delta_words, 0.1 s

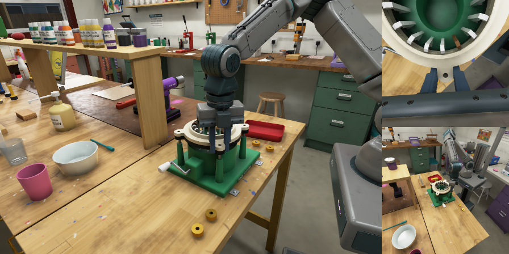R 63 317 512, 0 100 -1, 99 0 12, 26. Camera 1312, -2 44 90, 100 4 0

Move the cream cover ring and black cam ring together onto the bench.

R up 29 tipaway 1 close 25
